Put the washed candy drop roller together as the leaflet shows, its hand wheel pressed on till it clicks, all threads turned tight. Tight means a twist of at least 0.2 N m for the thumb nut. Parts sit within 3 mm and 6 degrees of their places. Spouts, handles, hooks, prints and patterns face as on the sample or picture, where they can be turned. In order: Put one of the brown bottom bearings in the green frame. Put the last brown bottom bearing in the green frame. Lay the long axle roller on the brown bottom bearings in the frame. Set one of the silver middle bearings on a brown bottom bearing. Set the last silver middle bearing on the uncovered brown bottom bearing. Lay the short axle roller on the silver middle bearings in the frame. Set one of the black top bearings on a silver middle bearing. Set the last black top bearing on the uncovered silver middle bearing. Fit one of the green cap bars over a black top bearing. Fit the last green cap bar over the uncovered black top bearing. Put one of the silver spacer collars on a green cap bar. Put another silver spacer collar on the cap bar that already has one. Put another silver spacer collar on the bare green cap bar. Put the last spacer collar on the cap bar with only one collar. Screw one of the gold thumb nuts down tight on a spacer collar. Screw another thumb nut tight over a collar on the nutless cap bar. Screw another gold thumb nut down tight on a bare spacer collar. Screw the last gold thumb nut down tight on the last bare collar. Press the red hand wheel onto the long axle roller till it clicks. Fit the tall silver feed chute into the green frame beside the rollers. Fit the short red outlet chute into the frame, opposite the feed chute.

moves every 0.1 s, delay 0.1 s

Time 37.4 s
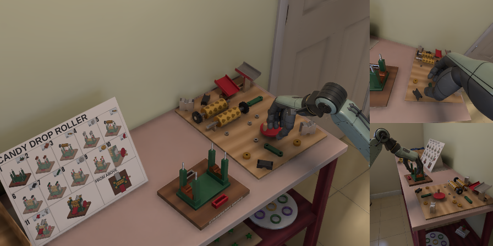C541 R570791583474597500476493597029t519532649i527581650m505581649r484582646e662790533

R518503505500522503500
R517503504501522503500
R517504504501522503500
R517504504501521504500
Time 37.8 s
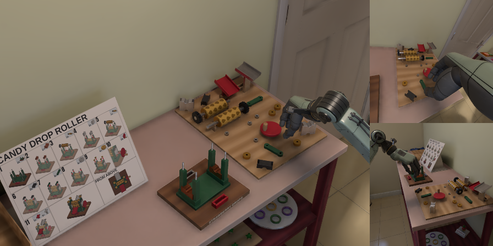C541 R578793586470595510510493599029t519532649i527581650m505581649r484582646e665791530

R516504504501520503500
R514504504500519503500
R510503503500514502500
R507501502500509501500
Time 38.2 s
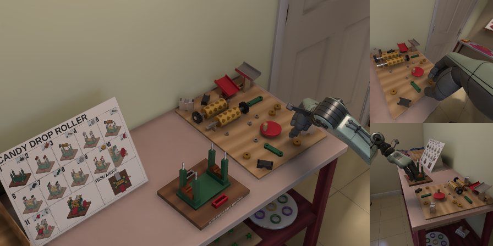C541 R585794588469593520537493593029t519532649i527581650m505581649r484582646e665791529

hold
R501500500500501500500
hold
hold
B503500500
